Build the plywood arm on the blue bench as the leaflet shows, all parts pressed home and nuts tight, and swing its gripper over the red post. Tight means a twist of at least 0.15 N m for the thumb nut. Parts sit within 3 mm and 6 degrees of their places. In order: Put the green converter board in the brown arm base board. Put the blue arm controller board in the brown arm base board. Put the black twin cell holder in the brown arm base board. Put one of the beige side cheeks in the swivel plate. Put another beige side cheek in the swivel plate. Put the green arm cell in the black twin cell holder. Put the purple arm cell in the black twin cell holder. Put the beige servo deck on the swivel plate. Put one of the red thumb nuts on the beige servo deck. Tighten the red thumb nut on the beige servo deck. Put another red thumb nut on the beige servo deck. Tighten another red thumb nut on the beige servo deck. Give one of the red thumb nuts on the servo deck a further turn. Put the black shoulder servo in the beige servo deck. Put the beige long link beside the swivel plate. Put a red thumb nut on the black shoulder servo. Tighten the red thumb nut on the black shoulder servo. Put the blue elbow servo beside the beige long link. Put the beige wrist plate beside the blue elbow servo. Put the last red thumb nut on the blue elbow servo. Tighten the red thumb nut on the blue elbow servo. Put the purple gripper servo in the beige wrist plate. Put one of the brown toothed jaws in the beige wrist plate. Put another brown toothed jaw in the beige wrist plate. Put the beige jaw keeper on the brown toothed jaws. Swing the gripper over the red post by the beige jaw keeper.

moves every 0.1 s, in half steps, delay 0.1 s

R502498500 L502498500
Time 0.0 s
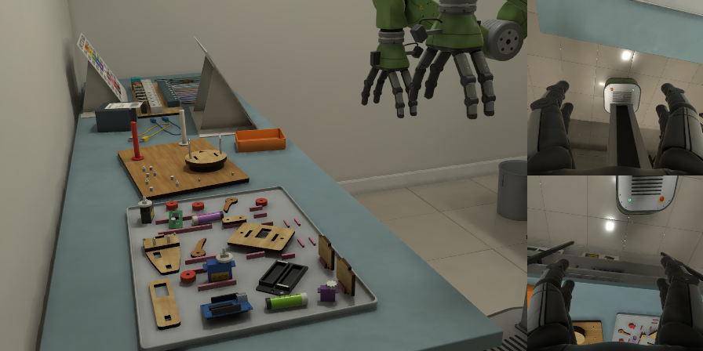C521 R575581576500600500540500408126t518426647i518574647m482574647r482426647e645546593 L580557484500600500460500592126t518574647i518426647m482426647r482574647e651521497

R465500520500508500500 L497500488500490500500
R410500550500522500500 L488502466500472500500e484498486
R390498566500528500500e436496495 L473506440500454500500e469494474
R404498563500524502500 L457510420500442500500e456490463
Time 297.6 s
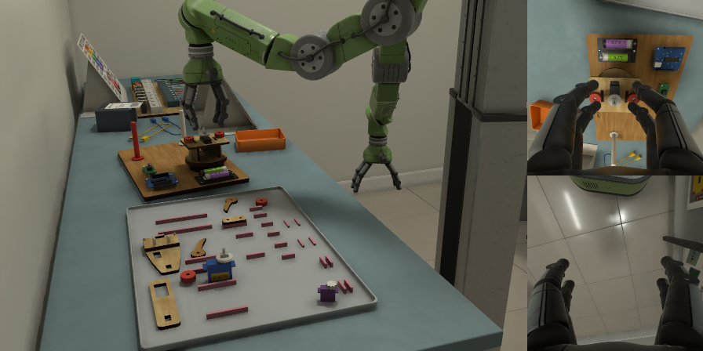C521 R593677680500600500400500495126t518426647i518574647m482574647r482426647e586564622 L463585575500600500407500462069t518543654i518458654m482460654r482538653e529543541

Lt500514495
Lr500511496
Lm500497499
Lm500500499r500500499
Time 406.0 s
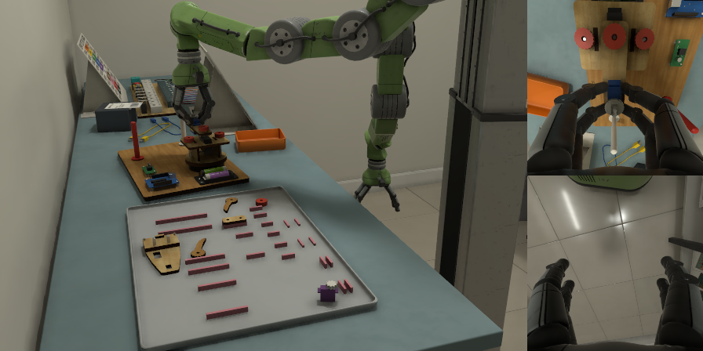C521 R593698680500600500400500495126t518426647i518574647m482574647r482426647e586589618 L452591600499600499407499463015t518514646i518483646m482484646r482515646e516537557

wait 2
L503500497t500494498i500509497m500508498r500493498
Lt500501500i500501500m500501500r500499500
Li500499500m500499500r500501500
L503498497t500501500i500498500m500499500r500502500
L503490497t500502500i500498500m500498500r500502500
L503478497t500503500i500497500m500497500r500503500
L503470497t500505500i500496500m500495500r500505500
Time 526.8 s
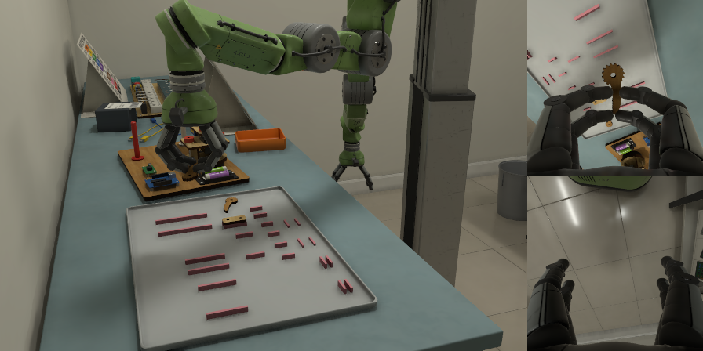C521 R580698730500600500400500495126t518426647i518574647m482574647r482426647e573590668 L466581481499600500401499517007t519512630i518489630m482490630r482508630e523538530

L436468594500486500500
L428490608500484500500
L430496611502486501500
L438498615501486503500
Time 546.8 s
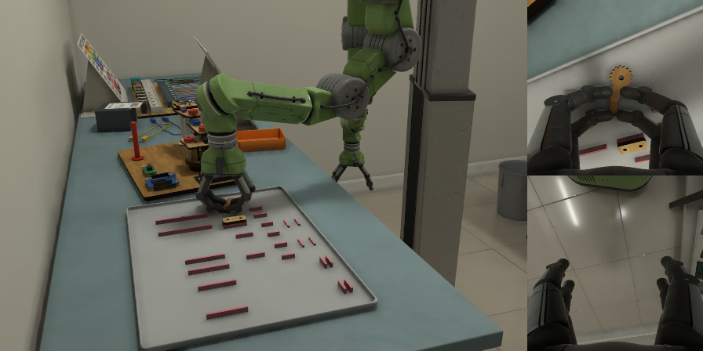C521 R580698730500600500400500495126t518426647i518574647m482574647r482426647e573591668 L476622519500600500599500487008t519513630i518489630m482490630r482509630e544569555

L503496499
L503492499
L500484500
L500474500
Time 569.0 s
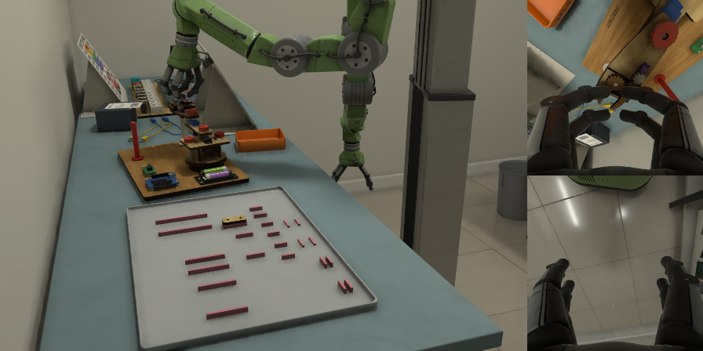C521 R580698730500600500400500495126t518426647i518574647m482574647r482426647e573590668 L441582624480597513445500417012t519514631i518486630m482486631r482514630e519550587

L503508497
L501506498
L501504498
L501504498
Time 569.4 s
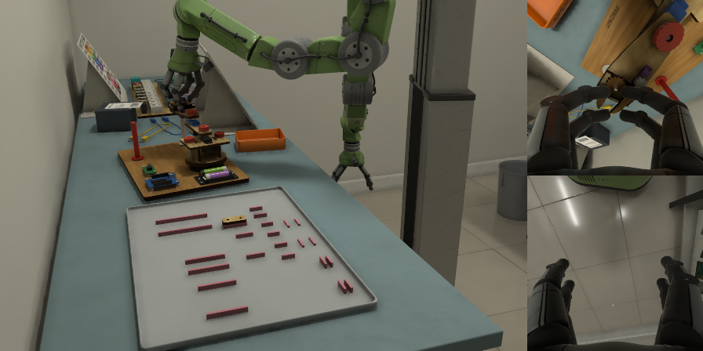C521 R580698730500600500400500495126t518426647i518574647m482574647r482426647e573590668 L441584624480597513445500417012t519514631i518486630m482486631r482514630e519552587

L502504496
hold
L503500497
hold
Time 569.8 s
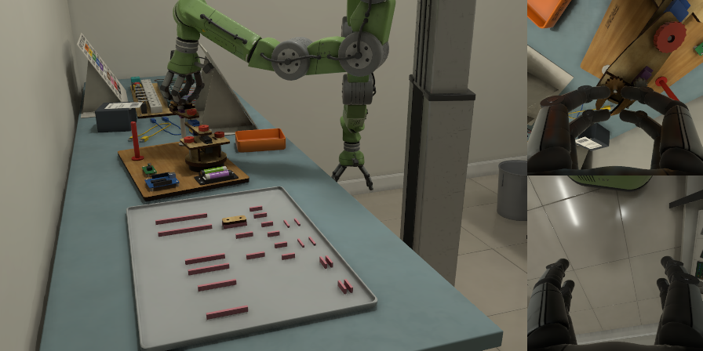C521 R580698730500600500400500495126t518426647i518574647m482574647r482426647e573590668 L441585624480597513445500417012t519514631i518486630m482486631r482514630e519552586

hold
hold
L501492498
L501482498
L501458498
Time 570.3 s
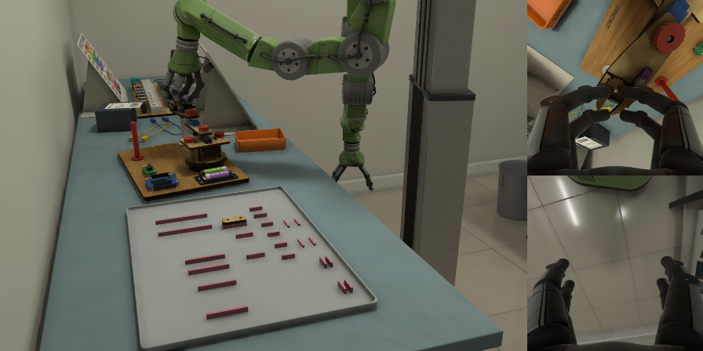C521 R580698730500600500400500495126t518426647i518574647m482574647r482426647e573590668 L441584624480597513445500417012t519514631i518486630m482486631r482514630e519552586

L503444499
L503456499
hold
hold
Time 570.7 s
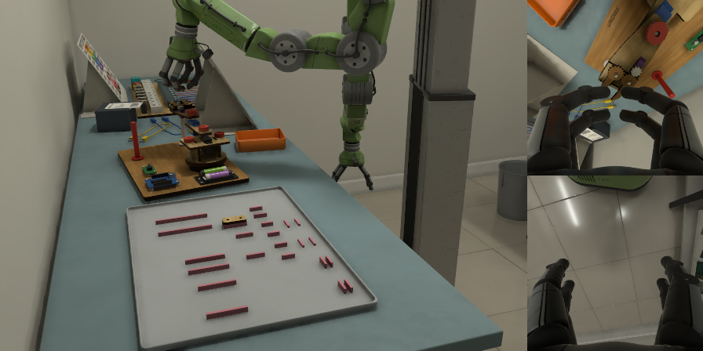C521 R580698730500600500400500495126t518426647i518574647m482574647r482426647e573590668 L441576624480597513445500417012t519514631i518486630m482486631r482514630e518547587

hold
hold
L482498472501492498500t500505500i500494500m500494500r500505500
L461498445501486494500t500507500i500492500m500492500r500507500
L446498421501480492500
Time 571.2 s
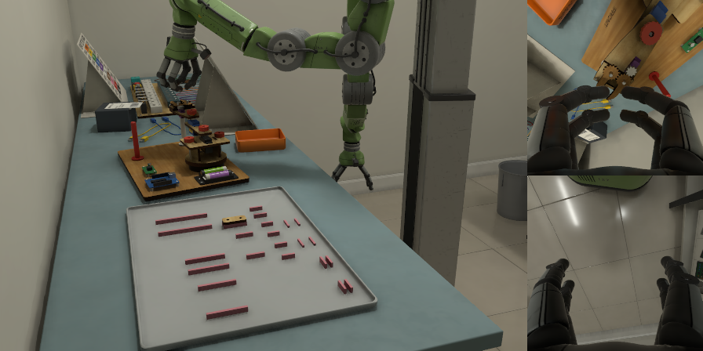C521 R580698730500600500400500495126t518426647i518574647m482574647r482426647e573590668 L438576620481597513448501415017t519517631i518484630m482484631r482516631e517547587

L443498402501478492500r500504500
L459496385499478493500
L479496375499478493500
L493496370499478493500
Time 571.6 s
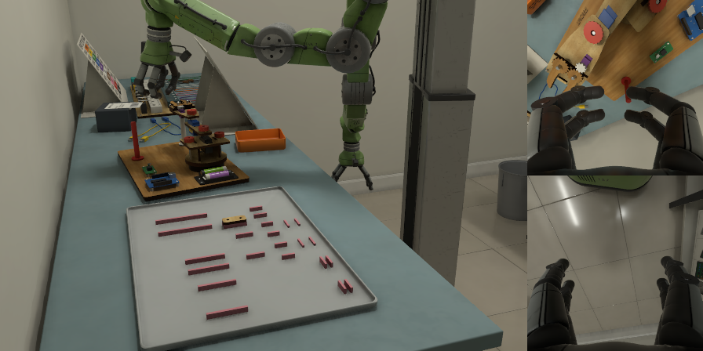C521 R579698730500600500400500495126t518426647i518574647m482574647r482426647e573590668 L428576599486598510462504408027t519521631i518478630m482478631r482521631e508542580

L500496368501478494500e496488446
L505498371498478495500e500486445
Re500500500 L510500371498480495500e503486449
L516498371498480495500
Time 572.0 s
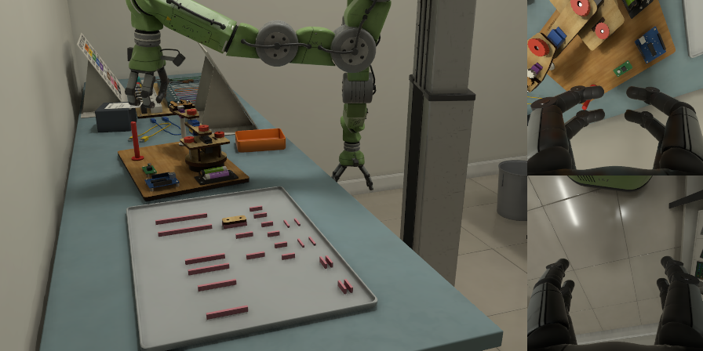C521 R580698730500600500400500495126t518426647i518574647m482574647r482426647e573590669 L428575572489599508477505403027t519521631i518478630m482478631r482522631e508540568

L520498371497480492500
L526496374497480492500
L532496374498482495500
L540498376498482495500
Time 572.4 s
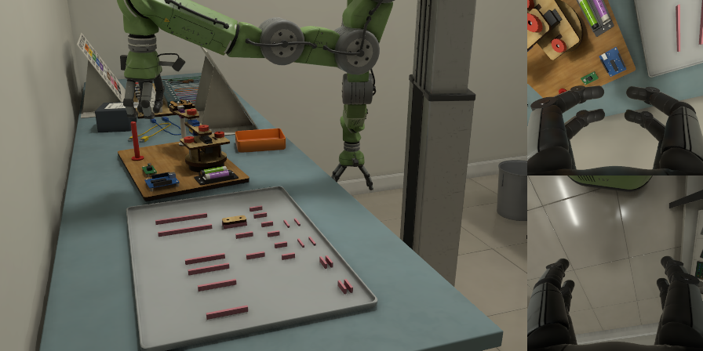C521 R580698730500600500400500495126t518426647i518574647m482574647r482426647e573590668 L433575544492600506492505400027t519521631i518478630m482478631r482522631e509537557

L546498378496482494500
L551498381496480494500
L554498384496480494500
L560498386496482494500
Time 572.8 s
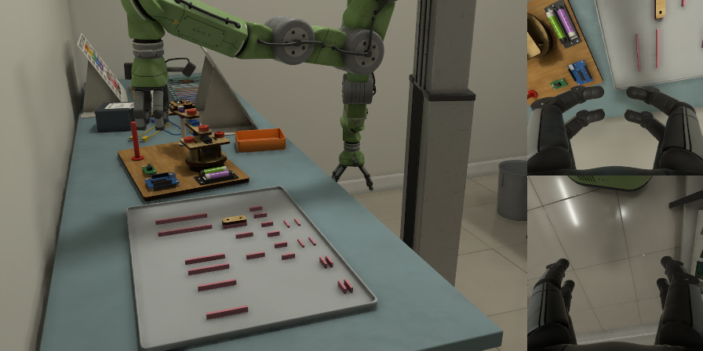C521 R580698730500600500400500495126t518426647i518574647m482574647r482426647e573590668 L443575518496600504506504400027t519521631i518478630m482478631r482522631e513536546

L567496394496482494500
L590498426496480494500
L609502461495482496500
L621510489495484496500
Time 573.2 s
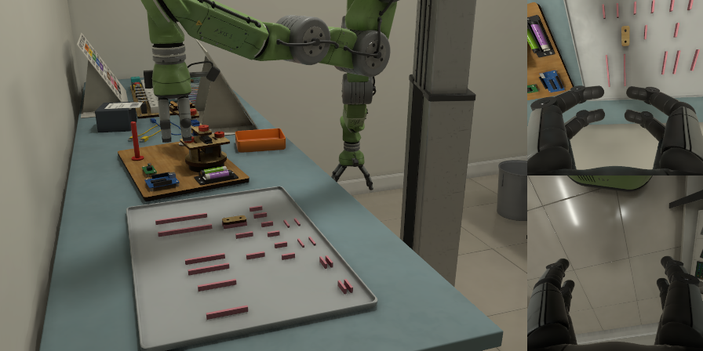C521 R580698730500600500400500495126t518426647i518574647m482574647r482426647e573590668 L459575499499600502520502402027t519521631i518478630m482478631r482522631e519535538

L618526500498486495500
L586566503
L548604500
L520626500
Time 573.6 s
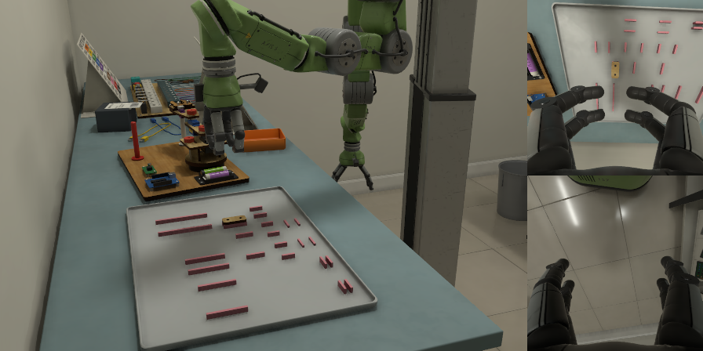C521 R580698730500600500400500495126t518426647i518574647m482574647r482426647e573590668 L480585498500600500527500404027t519521631i518478630m482478631r482522631e536542544

L504624500
L500598500
L502564501
L501530503
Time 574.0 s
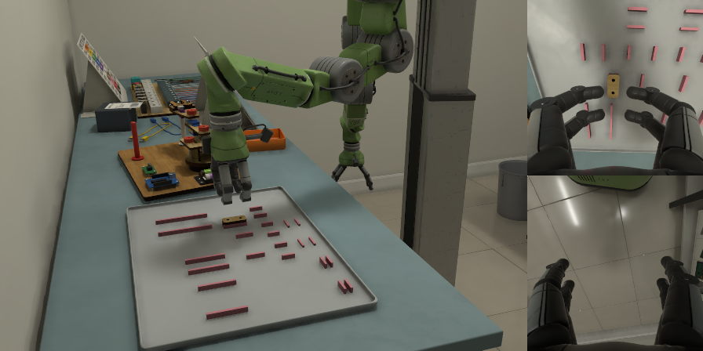C521 R579698730500600500400500495126t518426647i518574647m482574647r482426647e573590668 L481608498502600501527500404027t519521631i518478630m482478631r482522631e539558546

hold
hold
hold
hold
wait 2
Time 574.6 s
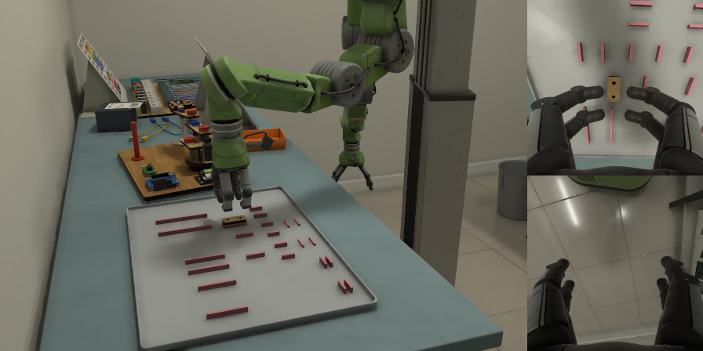C521 R580698730500600500400500495126t518426647i518574647m482574647r482426647e573590668 L481610498501600500527500404027t519521631i518478630m482478631r482522631e539560546

hold
L501500503
hold
L502498501
hold
L502500501
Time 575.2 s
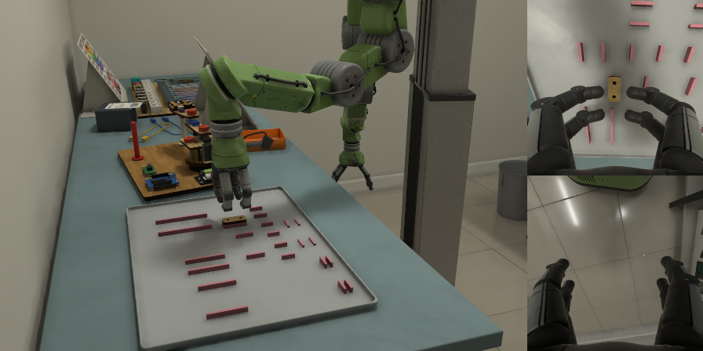C521 R580698730500600500400500495126t518426647i518574647m482574647r482426647e573590668 L481610498501600500527500404027t519521631i518478630m482478631r482522631e539560546

L503510503
L505522504497502501500
L503530503
L503530503
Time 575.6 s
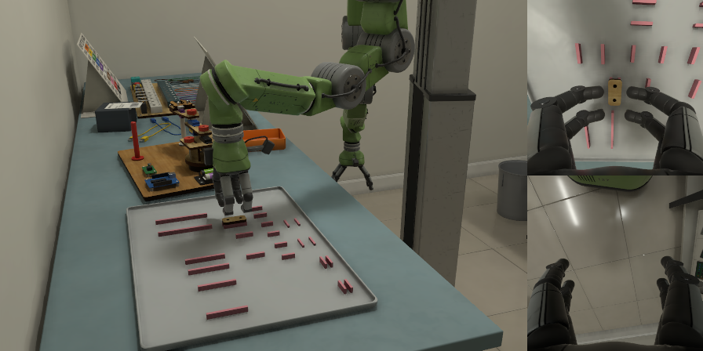C521 R580698730500600500400500495126t518426647i518574647m482574647r482426647e573590668 L482613499501600499526499403027t519521631i518478630m482478631r482522631e540561547

L502526501
L502522501
L502518501
L502512501
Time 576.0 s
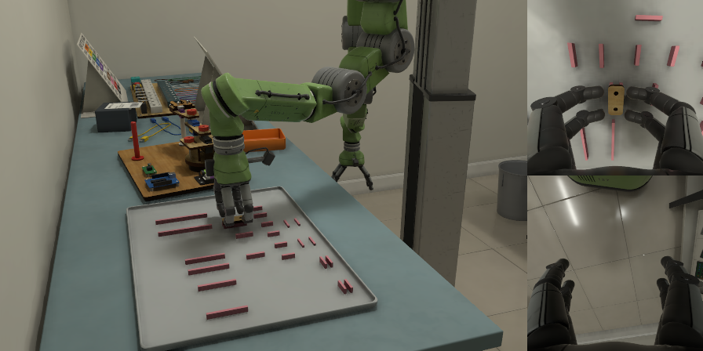C521 R580698730500600500400500495126t518426647i518574647m482574647r482426647e573590668 L482619499501600499526499403027t519521631i518478630m482478631r482522631e541564548

L502508501
hold
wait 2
Lt500493500i500505500m500505500r500495500
hold
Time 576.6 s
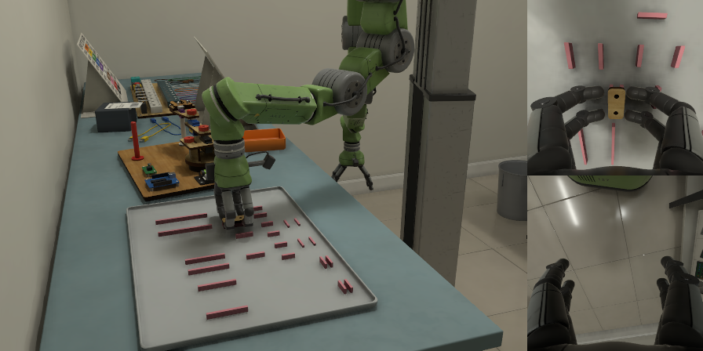C521 R580698730500600500400500495126t518426647i518574647m482574647r482426647e573590668 L482621499501600499526499403027t519521631i518478630m482478631r482522631e541565548

Lm500505500r500495500
Lt500502500i500500501r500498500
Lt500500498i500503498m500503498r500497498
Lt500498497i500507496m500506496r500494496
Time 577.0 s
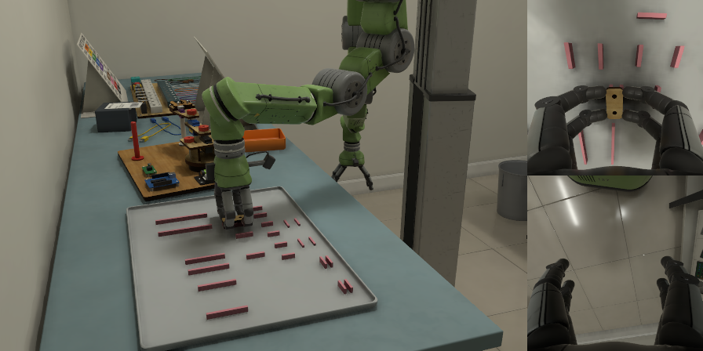C521 R580698730500600500400500495126t518426647i518574647m482574647r482426647e573590668 L482621499501600499526499403020t519517631i518481631m482482631r482518631e541565548

Li500506497r500494497
L501498498t500497499
Li500504499m500505498
hold
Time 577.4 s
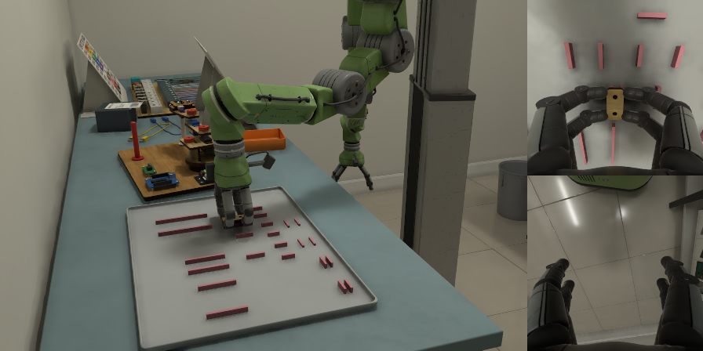C521 R580698730500600500400500495126t518426647i518574647m482574647r482426647e573590668 L482621499501600499526499403018t519517630i518483629m482483630r482517630e541565548

hold
L502494501
L502488501
L502484501
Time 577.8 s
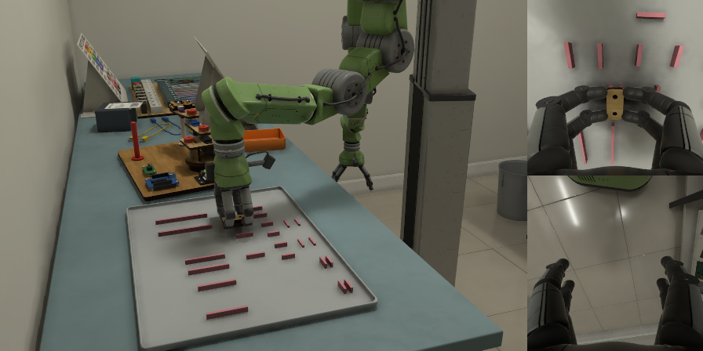C521 R580698730500600500400500495126t518426647i518574647m482574647r482426647e573590668 L482620499501600499526499403018t519517630i518482630m482483630r482517630e541565548

L502478501
L502456501
L500438500
L500454500
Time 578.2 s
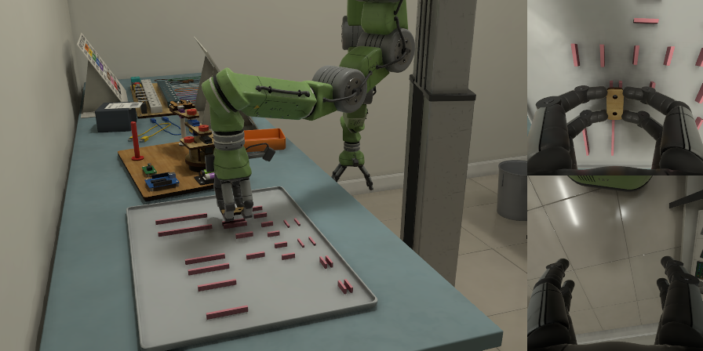C521 R580698730500600500400500495126t518426647i518574647m482574647r482426647e573590668 L482615499501600499526499403018t519517630i518482630m482483630r482517630e541563548

L502482501
hold
hold
hold
L503466499
